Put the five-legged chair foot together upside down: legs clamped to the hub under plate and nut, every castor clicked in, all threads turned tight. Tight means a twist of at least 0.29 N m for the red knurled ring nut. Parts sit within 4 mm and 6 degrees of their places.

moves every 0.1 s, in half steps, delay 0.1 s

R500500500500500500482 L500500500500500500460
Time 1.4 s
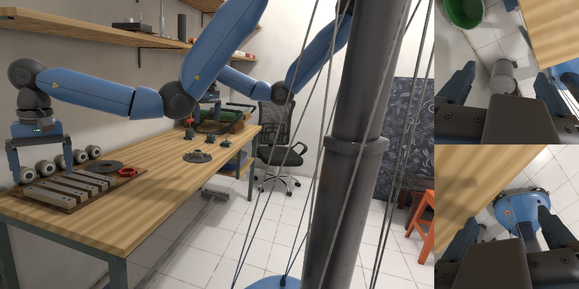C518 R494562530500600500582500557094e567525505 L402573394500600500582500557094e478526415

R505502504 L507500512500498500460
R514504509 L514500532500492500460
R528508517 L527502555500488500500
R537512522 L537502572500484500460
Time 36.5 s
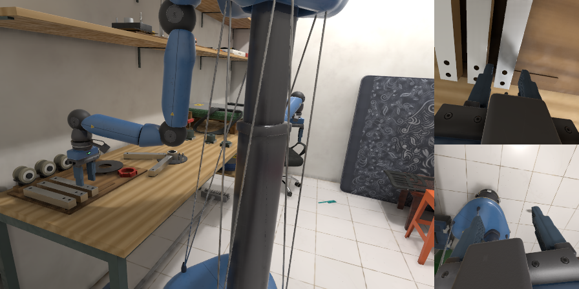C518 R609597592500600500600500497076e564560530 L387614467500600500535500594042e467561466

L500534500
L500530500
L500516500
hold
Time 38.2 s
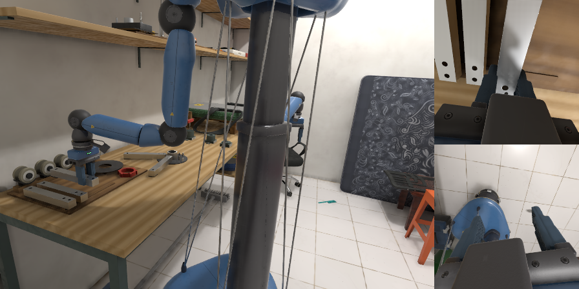C518 R609597592500600500600500497076e564560530 L388610468500600500540500592030e467561467

L547464560500556500500
L556484571501568502500
L557494572501570502500
L557498572503568500500
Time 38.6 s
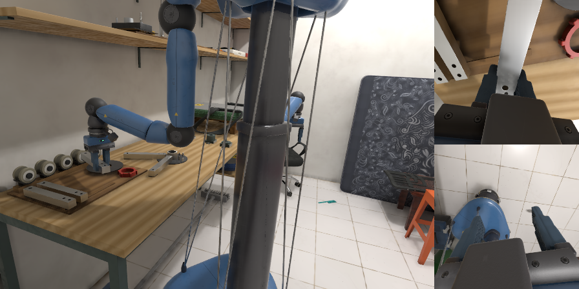C518 R609597592500600500600500497076e564560530 L398603481500600499575501566030e474561466

L555498574503568500500
L557498575502570499500
L557498575502570499500
L557498572503570500500
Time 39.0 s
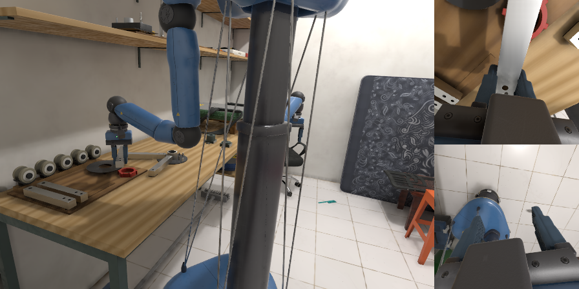C518 R609597592500600500600500497076e564560530 L411603498500600499598500519030e480560462

L557498572503570500500
L557498575503568500500
L557498575502568499500
L557498575502570499500
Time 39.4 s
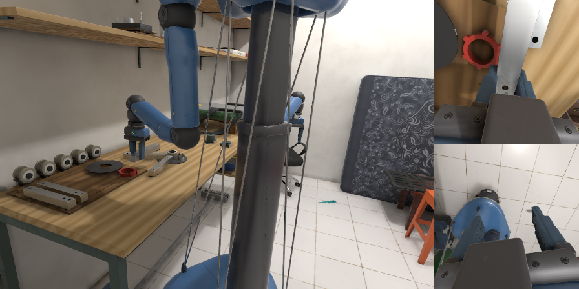C518 R609597592500600500600500497076e564560530 L423603513499600499594500467030e479560458

L557496575503570497500
L557496575503570497500
L557498575502568499500
L558498574502570499500
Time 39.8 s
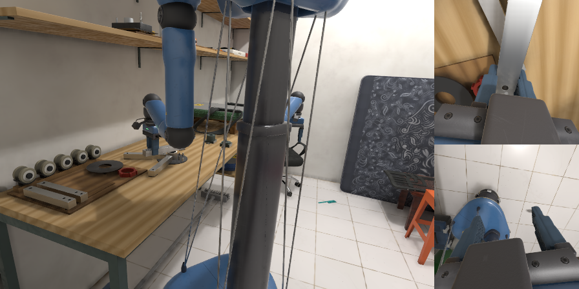C518 R609597592500600500600500497076e564560530 L437602532499600499559500419030e473561462

L558498574503570497500
L557498575503570497500
L557496575500570497500
L558496577500568497500
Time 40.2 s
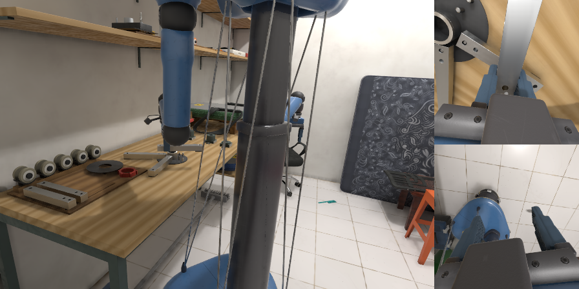C518 R609597592500600500600500497076e564560530 L448602546499600500516500401030e470561469

L557498575500568497500
L557504572502568499500
L553514568502564499500
L537536548500544497500
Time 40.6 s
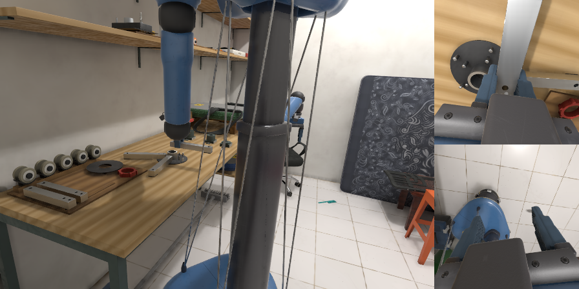C518 R609597592500600500600500497076e564560530 L461603562499600500464499407030e469559482

L519554523500522497500
L506556508
L500546500
L497524497
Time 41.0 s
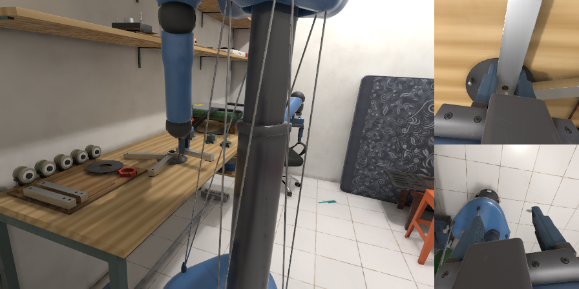C518 R609597592500600500600500497076e564560530 L465614567500600500450500413030e469558487

hold
hold
L502498499
hold
L500502500
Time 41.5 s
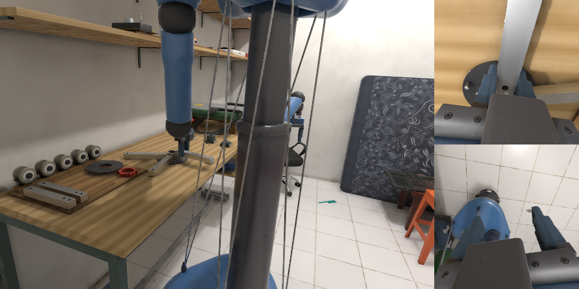C518 R609597592500600500600500497076e564560530 L465616567500600500450500413030e469558487

L500508500
L500510500
L500508500
L500508500
